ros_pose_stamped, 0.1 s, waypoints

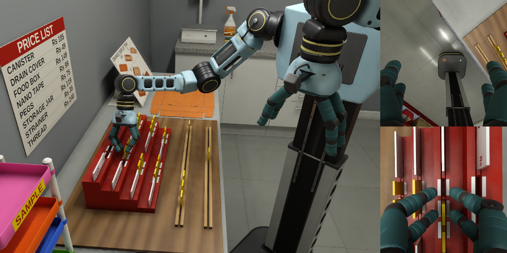R 523 -453 149, 30 25 -92, 64 -77 0, 16, tips 19 -16 131, 19 16 131, -19 16 131, -19 -16 131. L 539 133 491, 0 0 -100, 0 -100 0, 112, tips 19 66 131, 19 -66 131, -19 -66 131, -19 66 131. Base. Camera 1027 304 774, -64 -57 -51, -68 73 4
right_pose: {position: {x: 0.5230, y: -0.4531, z: 0.1490}, orientation: {x: -0.921, y: -0.334, z: -0.186, w: 0.068}}
right_gripper: {position: 0.0155}
right_thumb: {thumb_x: 0.0186, thumb_y: -0.0161, thumb_z: 0.1309}
right_index: {index_x: 0.0186, index_y: 0.0156, index_z: 0.1312}
right_middle: {middle_x: -0.0186, middle_y: 0.0159, middle_z: 0.1309}
right_ring: {ring_x: -0.0186, ring_y: -0.0156, ring_z: 0.1306}
left_pose: {position: {x: 0.5392, y: 0.1331, z: 0.4914}, orientation: {x: -1.000, y: 0.000, z: 0.001, w: 0.001}}
left_gripper: {position: 0.1117}
left_thumb: {thumb_x: 0.0186, thumb_y: 0.0661, thumb_z: 0.1310}
left_index: {index_x: 0.0186, index_y: -0.0661, index_z: 0.1311}
left_middle: {middle_x: -0.0186, middle_y: -0.0661, middle_z: 0.1310}
left_ring: {ring_x: -0.0186, ring_y: 0.0661, ring_z: 0.1310}
base: {forward: 0.0000, left: 0.0000, turn_left: 0.000}

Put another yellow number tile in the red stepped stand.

right_pose: {position: {x: 0.5159, y: -0.4426, z: 0.2078}, orientation: {x: -0.919, y: -0.340, z: -0.187, w: 0.070}}
right_gripper: {position: 0.0167}
right_thumb: {thumb_x: 0.0186, thumb_y: -0.0165, thumb_z: 0.1309}
right_index: {index_x: 0.0186, index_y: 0.0160, index_z: 0.1313}
right_middle: {middle_x: -0.0186, middle_y: 0.0172, middle_z: 0.1314}
right_ring: {ring_x: -0.0186, ring_y: -0.0163, ring_z: 0.1306}
left_pose: {position: {x: 0.5389, y: 0.1334, z: 0.4916}, orientation: {x: -1.000, y: 0.000, z: 0.000, w: 0.000}}
base: {forward: -0.0002, left: 0.0000, turn_left: 0.000}
